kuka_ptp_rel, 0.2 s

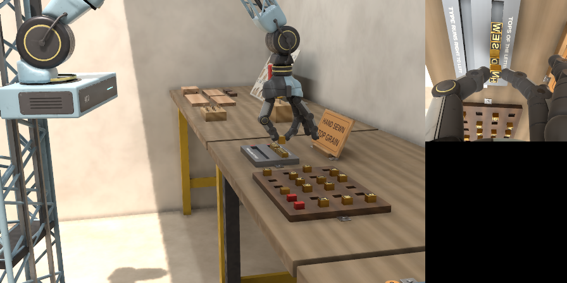R joints -14 42 2 105 -3 33 2, 684 178 64, -1 0 -100, 96 28 -1, 15, tips 0 -21 175, 30 95 176, 0 17 178, -30 94 176. Torso joints 555. Camera 630 -1322 402, -10 97 -23, 99 9 -3

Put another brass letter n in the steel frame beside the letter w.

PTP_REL {A1 -4.10, A2 0.15, A3 -0.20, A4 -0.14, A5 0.28, A6 -0.03, A7 3.72}
GRIP(0.5)
